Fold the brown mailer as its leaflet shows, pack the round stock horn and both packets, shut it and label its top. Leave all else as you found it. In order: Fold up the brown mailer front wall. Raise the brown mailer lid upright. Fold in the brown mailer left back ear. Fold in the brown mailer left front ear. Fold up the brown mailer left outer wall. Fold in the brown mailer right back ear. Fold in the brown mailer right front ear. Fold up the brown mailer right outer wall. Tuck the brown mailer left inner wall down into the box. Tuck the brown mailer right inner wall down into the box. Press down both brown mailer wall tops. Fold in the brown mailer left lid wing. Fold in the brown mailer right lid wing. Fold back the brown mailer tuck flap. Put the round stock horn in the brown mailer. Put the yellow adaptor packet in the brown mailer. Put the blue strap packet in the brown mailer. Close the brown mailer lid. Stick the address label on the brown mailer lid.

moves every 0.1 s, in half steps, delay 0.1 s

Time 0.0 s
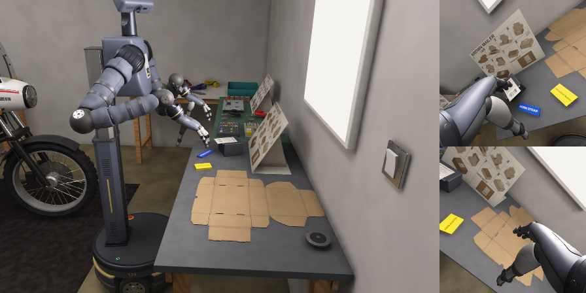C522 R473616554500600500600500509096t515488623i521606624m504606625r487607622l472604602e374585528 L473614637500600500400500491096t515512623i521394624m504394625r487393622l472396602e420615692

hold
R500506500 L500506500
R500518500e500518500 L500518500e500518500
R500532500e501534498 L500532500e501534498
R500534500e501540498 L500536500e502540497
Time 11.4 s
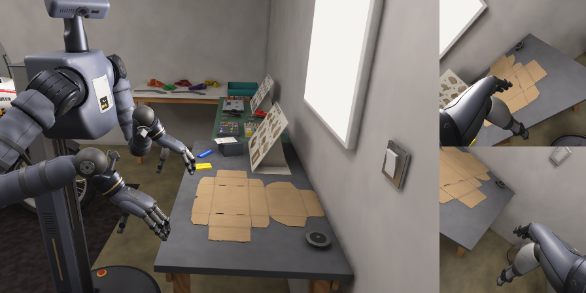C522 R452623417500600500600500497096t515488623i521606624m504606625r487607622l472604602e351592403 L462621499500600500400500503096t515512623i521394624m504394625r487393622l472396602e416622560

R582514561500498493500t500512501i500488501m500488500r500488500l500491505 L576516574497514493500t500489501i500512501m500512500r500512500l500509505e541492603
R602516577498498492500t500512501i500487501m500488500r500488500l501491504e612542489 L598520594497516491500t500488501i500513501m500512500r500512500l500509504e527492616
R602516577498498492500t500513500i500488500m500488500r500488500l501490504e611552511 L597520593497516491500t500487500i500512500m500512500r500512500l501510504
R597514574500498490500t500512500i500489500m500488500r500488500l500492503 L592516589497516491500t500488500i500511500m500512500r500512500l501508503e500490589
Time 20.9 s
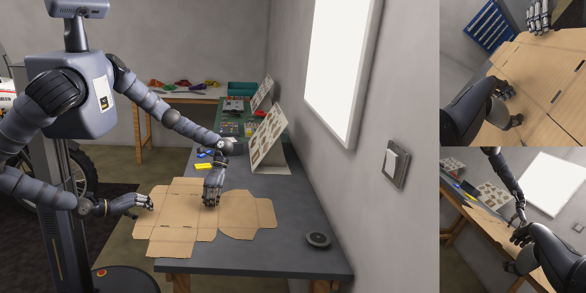C522 R431667504560574530567433533044t515517624i521576625m504576626r488577622l473579610e327601460 L493664523500600499537501593045t516484624i521424625m504424625r488423622l472421609e446602593

R518484510e505506493 L499524502502500501500t499493500i500502500m500501500
R512466508497496508500 L499524502t500488499i500504500m500502500
R513450506493490514500 Lt500484498i499506500m500503500
R515438506490488518500t500502500
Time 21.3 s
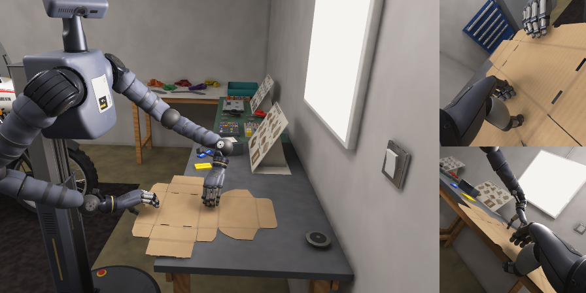C522 R435663506558576530568435535045t515516624i521576625m504576626r488577622l473579610e329603456 L493665523500600500537500593045t516485624i521425625m504424625r488423622l472421609e446602592

R519434504489488519500 Lt500488499i499505500
R525432505488486521500t500503500 Lt500498500i500501500m500499500
R531432504487486523500 Lt499503501i500499501
R535436502484492523500t500504500 Lt499505501i500498501m500498501
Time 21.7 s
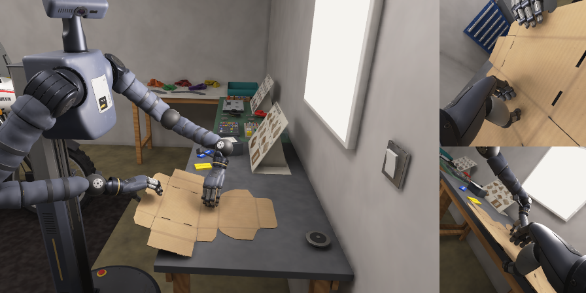C522 R438650507544585528572447546046t515516624i521576625m504576626r488577622l473579610e344607427 L493665522500600499537501593029t516472623i521429624m504427624r488423622l472421609e446602592

R539438503484498523500 Lt499507502i500497501m500498501
R545440504484502523500
R553442505484502523500t500503500 Lt499508502
R558444503486502520500 Li500496501m500498501
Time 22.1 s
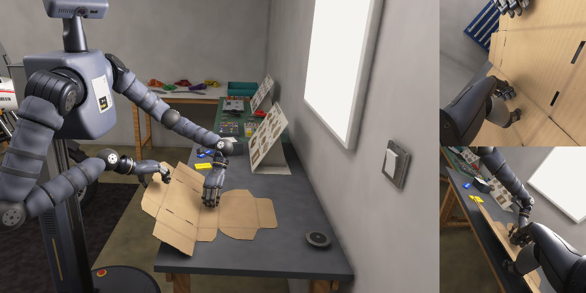C522 R445636507529594519578465552044t515517624i521576625m504576626r488577622l473579610e368614419 L493665522500600499537501593029t516472623i521428624m504427625r488423622l472421609e446602592

R560446500490502515500t500502500
R562452499492506512500 L500524510t499509502
R562458499494510508500
R562466499497512508500
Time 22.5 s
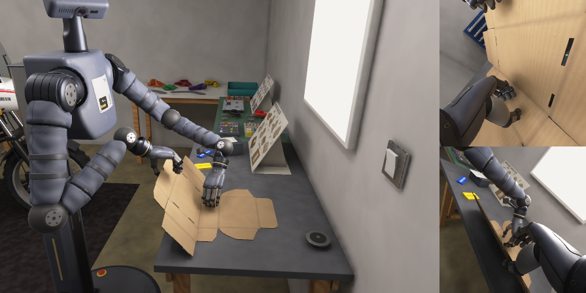C522 R456625507518598511582479553043t515518624i521576625m504576626r488577622l473579610e390621428 L493665522500600499537501593029t516472623i521428625m504426625r488423622l472421609e446602592

R560472497498514506500t500501500
R558476496497514505500
R554480496498514503500
R547484498499510502500
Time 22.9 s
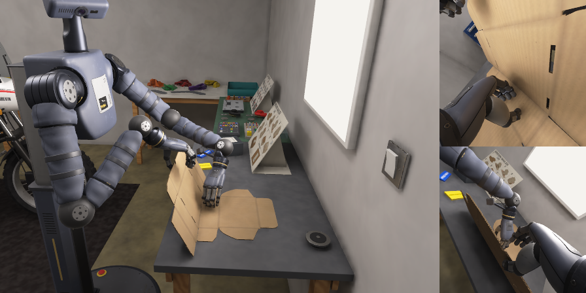C522 R466619506515599508587483546044t516518625i521576625m504576626r488577622l473579610e403622437 L493665522500600499537501593029t516472623i521428625m504426625r488423622l472421609e446602592

R540488498499508502500
R531492497500506500500t499501499 Lt499510501m500498500
R523496499500504500500t498501499
R517498500500504500500
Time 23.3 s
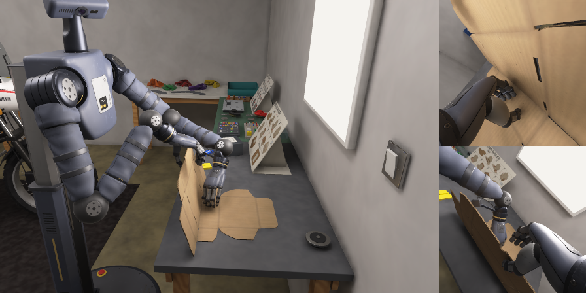C522 R475615505514599507590484540044t516517625i521576625m504576626r488577622l473579610e410622441 L493665522500600499537501593029t516472623i521428625m504426625r488423622l472421609e446602592

R514500500
R513500499
hold
R489506502500496500500
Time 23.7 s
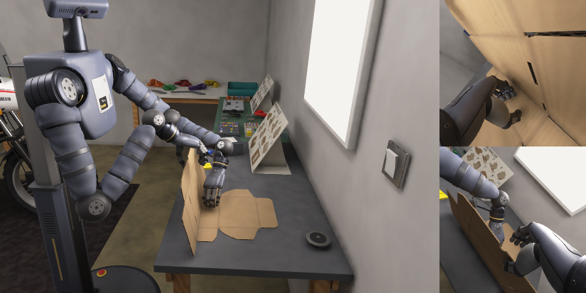C522 R477615505514599506591484538044t515517624i521576625m504576626r488577622l473579610e412621442 L493665522500600499537501593033t516475623i521428625m504425625r488423622l472421609e446602592

R463512504500492500500t498502500
R441522505500486500500
R429532505502482497500 L497518508503498499500
R422544505503480492500t500501501 L494496508503490499500
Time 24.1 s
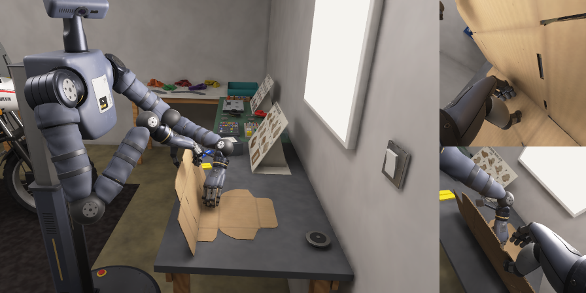C522 R472616506515599507590484542044t514518624i521576625m504576626r488577622l473579610e406622439 L493665522500600499537501593035t515476623i521427625m504425625r488423622l472421609e446602592

R417554504504480491500 L489470509503484499500
R417562504508486488500 L478448507500478500500t500503501i500498501
R421568502511494483500 L466442508500476500500i500499500
R428574499516498477500t501500500 L449454511500474500500
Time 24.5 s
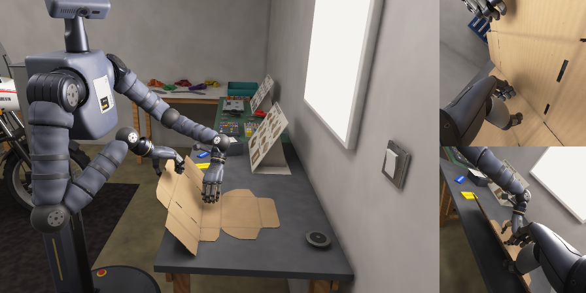C522 R454628507520597513581476553043t514518625i521576625m504576626r488577622l473579610e384620426 L491659524500600500527500596042t515482624i521424626m504424625r488423622l472421609e443602599

R436580498519498472500t501499499 L442470514500474500500
R449584497520502470500 L447498514500478500500
R458588498520508470500 L458524512500482500500
R467588499518512471500 L473540508500488500500
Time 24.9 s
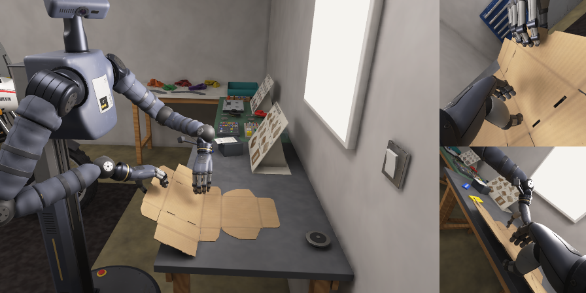C522 R442642507535591523575458550043t515518624i521576625m504576626r488577622l473579610e354609420 L481652526500600500511500599043t515483625i521424625m504424625r488423622l472421609e435603610

R472586498515514474500 L485540504500494500500
R481580496511512481500e434482671 L493538503
R492570497509510484500e486500616 L499538502
R502542497505508489500 L503538499
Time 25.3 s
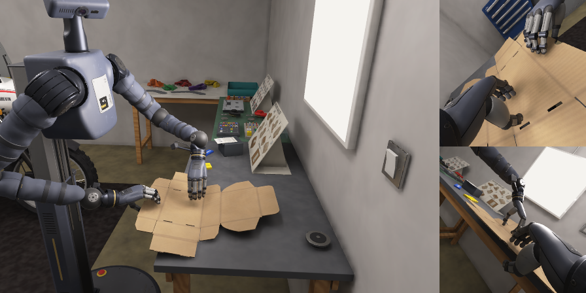C522 R435662506555578530569437537044t515517624i521576625m504576626r488577622l473579610e329603454 L475661527500600500504500600043t515483625i521424625m504424625r488423622l472421609e429606611

R504516498 L501534498
L498524499500500500500
hold
Lt499497500
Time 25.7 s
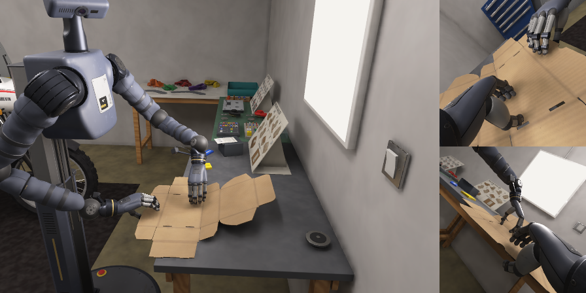C522 R435668506560574529566433533044t515517624i521576625m504576626r488577622l473579610e330604463 L476664527501600500503500600045t515485625i521425625m504424625r488423622l472421609e429607610

Lt499496500i500497501
L498524503
Lt499495500i500496501
hold
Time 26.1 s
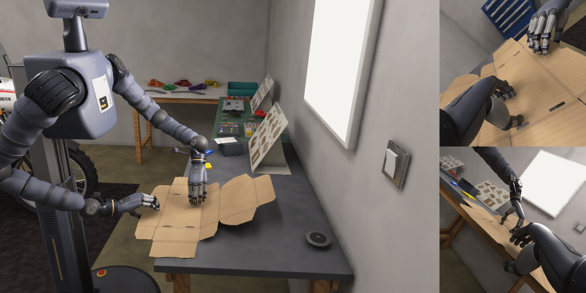C522 R435668506560574529567433533044t515517624i521576625m504576626r488577622l473579610e330604463 L476664527500600500503500600045t515485625i521426625m504424625r488423622l472421609e429607610

R503500502 Lt499494500i500495501
hold
R504500501 Lt499494499
Lt499493499i500495500
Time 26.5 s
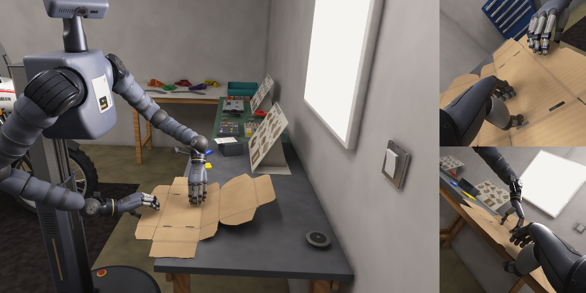C522 R435668506560574529567433533044t515517624i521576625m504576626r488577622l473579610e330604463 L476664527500600500503500600045t515485625i521425625m504424625r488423622l472421609e429607610

Li500494500
R507494497
R515482493499500502500 Lt498493500i500495501
R520470492499502504500 Lm500499501
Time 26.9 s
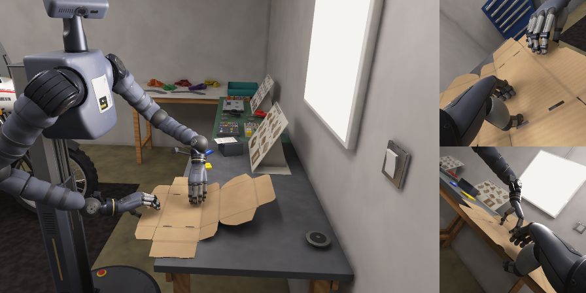C522 R436667506560574529567433533044t515517624i521576625m504576626r488577622l473579610e330604462 L476665527500600500503500600045t515484624i521424625m504424625r488423622l472421609e429607610

R518462495498504506500 Lt498493500
R516458499497508508500
R519458501496510509500t499504500
R526460501495510511500t499506500
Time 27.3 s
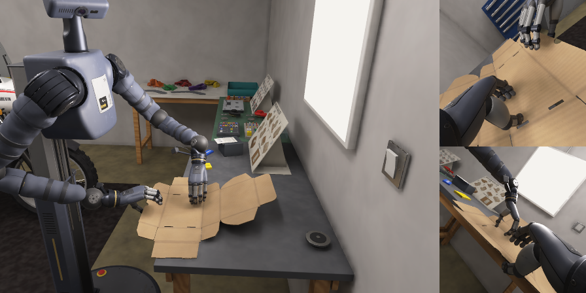C522 R439659505558578525571437531048t515513624i521576625m504576626r488577622l473579610e329603458 L476664527501600500503500600044t516483624i520424625m504424625r488423622l472421609e429607610

R530464501494510513500 Lt497493499
R536470500494510515500t500508500 Li501496501
R542476499496510517500t500509500
R544480499494510515500t500511500
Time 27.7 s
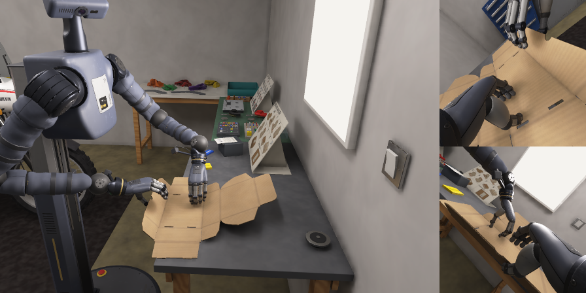C522 R445652505551584518579446528050t514511625i521576625m504576626r488577622l473579610e332606453 L476664527501600500503500600042t515481624i520424625m504424625r488423622l472421609e429607610

R546488500495508514500t500513500
R547494498497508508500t500513499 Lt498496500i502495501
R548500497498510503500t501513499
R548508497499512502500e532522524 Lt498497500
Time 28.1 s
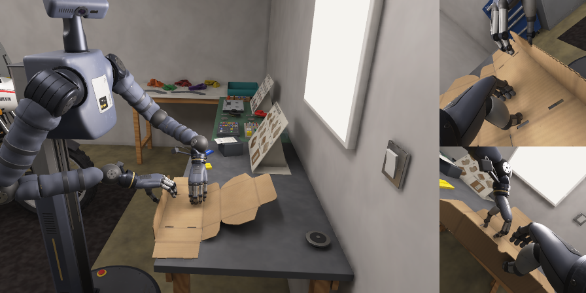C522 R453650504545588513585453524046t514515625i521576625m504576626r488577622l473579610e341613450 L476664527501600499503501600042t515481624i521424625m504424625r488423622l472421609e429607610

R547514498500510500500t501511498e536522515
R540516498500508500500e533520508 Lt498498500
R528514498500506500500e525514503 Lm499499500
R519512496500504500500e517508497 Lt498499501
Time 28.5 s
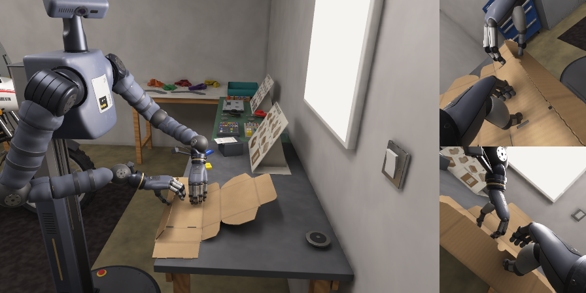C522 R460652504545589509587454518041t515520624i521576625m504576626r488577622l473579610e348617453 L476664527501600499503501600042t515481624i521424626m504424625r488423622l472421609e429607610

R514510497e515506493
R513510499t500505499e514506490
R511512498t500504500e513506487 Lt499500500m501500500
R511512498t500503500e515506486 Li501497500
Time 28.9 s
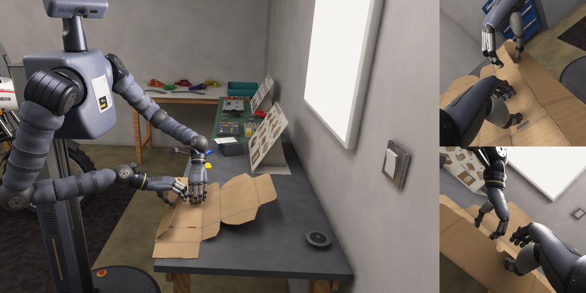C522 R462653504546589509587453516040t515522624i521576625m504576626r488577622l473579610e351619452 L476664527501600500503500600043t514481625i521422626m503423625r488423622l472421609e429607610

R511512498t500502500e515504486 Lt500500499i501498500
R511512498t500501500e513504487 Lt500501500m500501500
R511514498498500499500t500501500e512504486 Lt500501500
Rt500500501e510504490 Li501499500
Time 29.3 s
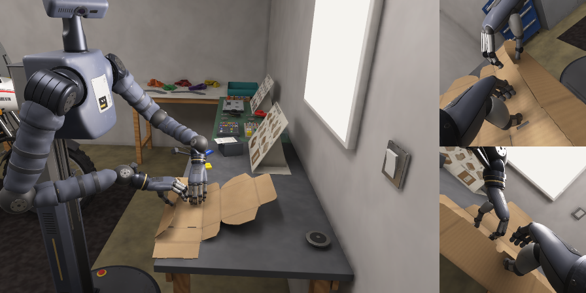C522 R462653504545589509587454516040t515521624i521576625m504576626r488577622l473579610e354620449 L476664527501600499503501600044t514482624i522422625m504424625r488423622l472421609e429607610

Rt500499501 Lt501501500
hold
Rt500499500
Rt500498500 Li500500501
R499510497500496500500t500492500i500506500m500506500r500505500l500505500
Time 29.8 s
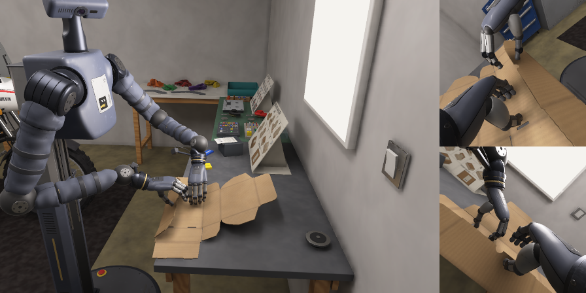C522 R463653504546588509587453516041t515520624i521576625m504576626r488577622l473579610e355620447 L476664527501600499503501600044t514482624i522422625m504424625r488423622l472421609e429607610

R482498495500490500500t500482500i500513500m500513500r500513500l500513499 Lt502500501i499500501
R466490493499484502500t500480500r500512500 Lt502500501m500499500
R458492493496482509500t500483499 Li499500500
R464504492493482522500
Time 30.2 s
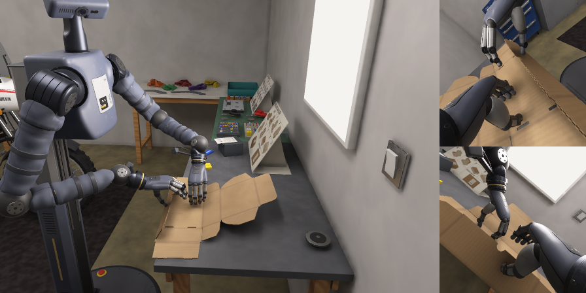C522 R459651503545589511586454522067t516505624i521587625m504587626r488588622l472591609e354618441 L476664527501600499503501600044t514483624i522423626m504424625r488423622l472421609e429607610

R481518492488484535500t499498500 Lt503500501
R497530486483482546500t499505501
R508534481480474547500t500507501 Li499501500
R516534477479468541500
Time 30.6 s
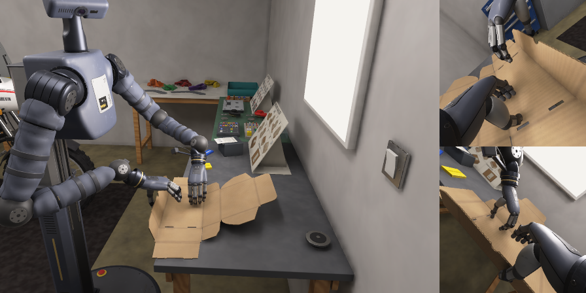C522 R452654501522597508590477536076t515498624i521589625m504589626r488590622l473591609e366618429 L476664527501600500504500600044t514482624i521423625m504423625r488423622l472421609e429607610

R518536474480468537500t500504500 Lt504501501
R517534478484472530500t500503500
R511528488490482518500
R505524493497494508500t499502500 Lt504501500
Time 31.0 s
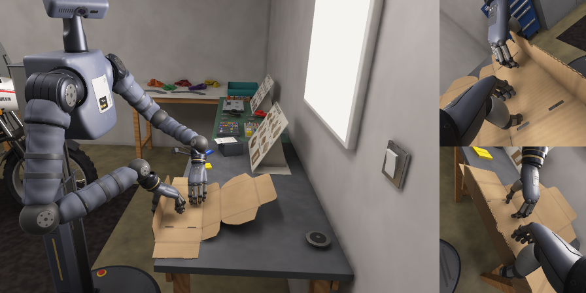C522 R454662496495600495582507556070t516504625i521589625m504589626r488590622l473591609e387618422 L476664526501600500504500600044t514483625i521423625m504423625r488423622l472421609e429607610

R499522497
R498522499m500501500 L498518506499498502500t504501500i500501500
L501496506501496503500
Rt499500500m500502501 L508472510499494502500t505501500i500502500
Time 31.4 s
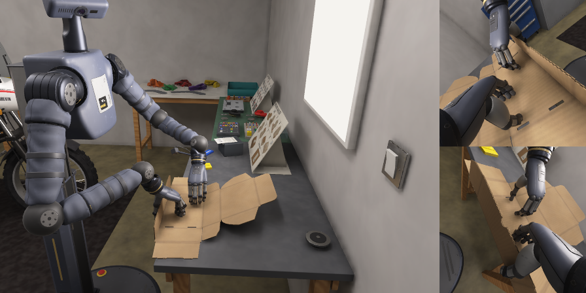C522 R454664495493600495580508559068t515505624i521588625m504588625r488590622l473591609e388617421 L476664527501600500503500600044t514483624i521423625m504423625r488423622l472421609e429607610

R499520497497500505500m500503501 L517448514496492499500t501500500i500501500
Ri500502501 L522440532493490500500t498499500
Ri500503501m500504501 L530450566485484497500t497499500
Rm500505501 L538462596479480495500i500499500
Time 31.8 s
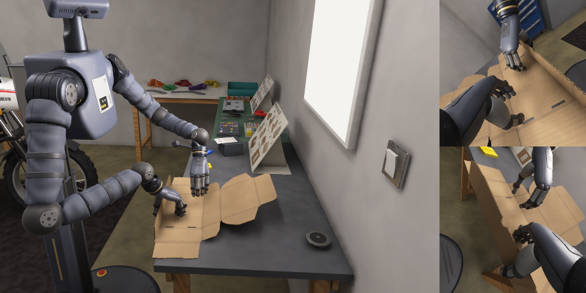C522 R454664495494600496580508559068t514505624i521588625m504587625r488590622l473591609e387617421 L478656530500600498498502600044t518483625i521424625m504423625r488423622l472421609e429604615

Ri500504500 L543472611476478496500
Rm500505501 L543474614473478496500t499500500
Rt500499500i501505500 L542478616473476496500
Rm500505501 L547482612476476496500
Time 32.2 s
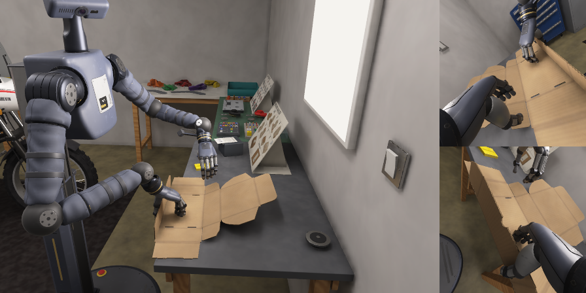C522 R454664495494600496580507559068t514505624i521587626m504588625r488590622l473591609e387617421 L485649549505598483485517597044t516483625i521424625m504423625r488423622l472421609e419598629

Rt501499500m500506501 L556488606476474496500
Ri501505500 L571502587476472493500
Ri501506500 L591524555478472493500
L606542526483472493500
